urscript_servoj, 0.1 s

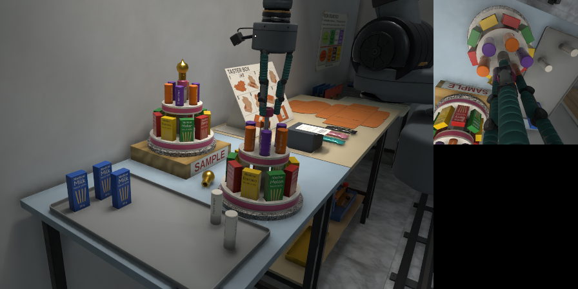R joints -26 45 11 124 -14 52 87, 465 -23 248, 0 0 -100, -86 51 0, 31. Torso joints 792. Base. Camera 113 723 447, 52 -78 -34, -82 -57 4
servoj([-0.4462, 0.7814, 0.1941, 2.1644, -0.2369, 0.9134, 1.5233])
rq_move(194)
set_torso([0.792])
set_base([0.000, 0.000, 0.0000])

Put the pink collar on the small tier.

servoj([-0.4482, 0.7877, 0.2071, 2.1767, -0.2276, 0.8820, 1.5281])
rq_move(204)
